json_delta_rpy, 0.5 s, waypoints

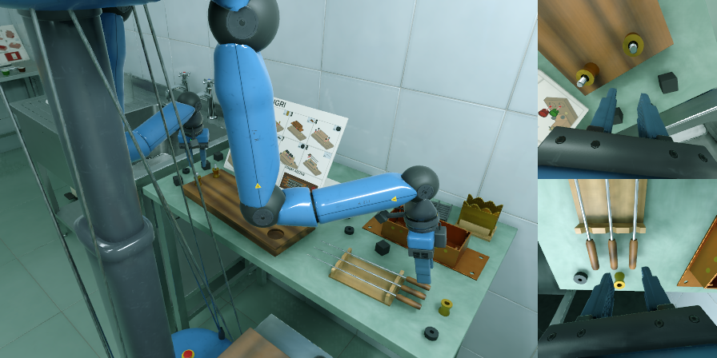R 323 -524 83, 7 -23 -97, 96 27 0, 42. L 322 271 80, 10 9 -99, -68 73 0, 33. Base. Camera -388 -679 704, 65 57 -51, 66 -75 0

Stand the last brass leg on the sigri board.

{"right": {"position": {"x": -7.9, "y": -63.1, "z": -14.4}, "rotation": {"roll": -0.8, "pitch": -0.2, "yaw": -3.1}}, "left": {"position": {"x": 0.0, "y": -0.1, "z": 0.0}}}
